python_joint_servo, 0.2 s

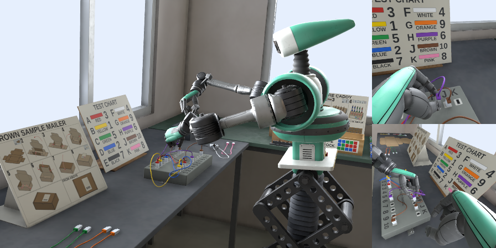R joints 75 44 -47 44 107 -93 -40, 571 -327 201, -36 36 -86, 69 72 2, 10, tips 15 29 124, 15 64 125, 7 43 74, -10 41 66, -21 39 60. L joints 72 14 -86 81 31 -45 102, 572 -149 97, 5 -61 -79, -100 -7 -1, 2, tips 14 -34 124, 16 -57 126, 6 -45 63, -10 -43 56, -22 -42 51. Torso joints 260. Base. Camera -159 1770 635, 33 -92 -21, -93 -35 6
right.servo_j([1.305, 0.773, -0.826, 0.763, 1.865, -1.624, -0.701])
right.gripper.move(0.010)
right.move_thumb(0.015, 0.029, 0.124)
right.move_index(0.015, 0.064, 0.125)
right.move_middle(0.007, 0.043, 0.074)
right.move_ring(-0.010, 0.041, 0.066)
right.move_little(-0.021, 0.039, 0.060)
left.servo_j([1.263, 0.247, -1.504, 1.420, 0.535, -0.782, 1.775])
left.gripper.move(0.002)
left.move_thumb(0.014, -0.034, 0.124)
left.move_index(0.016, -0.057, 0.126)
left.move_middle(0.006, -0.045, 0.063)
left.move_ring(-0.010, -0.043, 0.056)
left.move_little(-0.022, -0.042, 0.051)
torso.move(0.260)
base.move(0.000, 0.000, 0.000)

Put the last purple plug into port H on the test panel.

right.gripper.move(0.009)
right.move_thumb(0.014, 0.029, 0.124)
right.move_index(0.015, 0.065, 0.125)
right.move_middle(0.006, 0.043, 0.074)
left.servo_j([1.261, 0.246, -1.504, 1.415, 0.544, -0.784, 1.773])
left.gripper.move(0.000)
left.move_thumb(0.015, -0.041, 0.122)
left.move_index(0.017, -0.051, 0.124)
left.move_middle(0.006, -0.045, 0.064)
left.move_ring(-0.010, -0.042, 0.057)
left.move_little(-0.021, -0.041, 0.051)
